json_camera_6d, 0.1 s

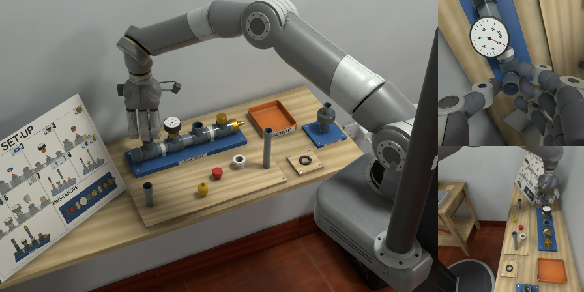R -201 -50 1922, 1 73 69, 1 69 -73, 28, tips 0 -27 176, 30 18 178, 0 24 178, -30 17 178. Base. Camera 1395, -1 -73 -68
{"arm": {"position": [-0.201, -0.050, 1.922], "rotation": [1.000, -0.018, 0.000, 0.012, 0.685, -0.728], "gripper": 0.028, "thumb": [0.000, -0.027, 0.176], "index": [0.030, 0.018, 0.178], "middle": [0.000, 0.024, 0.178], "ring": [-0.030, 0.017, 0.178]}, "base": [0.000, 0.000, 0.000]}

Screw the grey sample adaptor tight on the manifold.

{"arm": {"position": [-0.201, -0.050, 1.922], "rotation": [1.000, -0.018, 0.000, 0.012, 0.685, -0.728], "gripper": 0.022, "thumb": [0.000, -0.025, 0.176], "index": [0.030, 0.017, 0.178], "middle": [0.000, 0.022, 0.178], "ring": [-0.030, 0.016, 0.178]}, "base": [0.000, 0.000, 0.000]}
